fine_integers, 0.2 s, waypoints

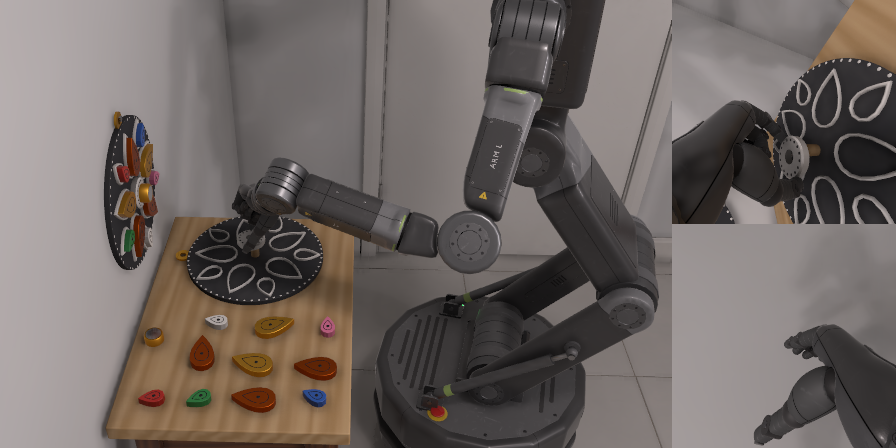R 548 -42 1312, 62 76 -19, 78 -61 11, 96, tips 15 -12 123, 21 106 124, 4 106 125, -13 107 122, -28 104 102. L 447 340 819, 42 13 -90, -28 96 1, 31, tips 14 -15 124, 15 -78 126, 7 -44 66, -10 -42 59, -21 -41 53. Base. Camera 0 1349 1685, 21 -76 -61, -96 -27 0
54844,-4162,131193,-18606,-10114,-16119,9600,1495,-1202,12307,2111,10564,12424,395,10632,12533,-1254,10667,12163,-2815,10435,10223,44722,33987,81865,-3753,26605,968,3079,1369,-1497,12404,1527,-7773,12551,687,-4380,6629,-1022,-4206,5858,-2143,-4109,5341,0,0,0

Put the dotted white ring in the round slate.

54840,-4152,131191,-18605,-10121,-16120,9600,1492,-1200,12307,2112,10562,12425,393,10631,12533,-1256,10666,12164,-2816,10434,10224,44504,32917,81083,-3445,26658,802,1617,1374,-2164,12325,1582,-7125,12498,640,-4381,6666,-1001,-4159,5874,-2076,-4062,5334,1,-21,0
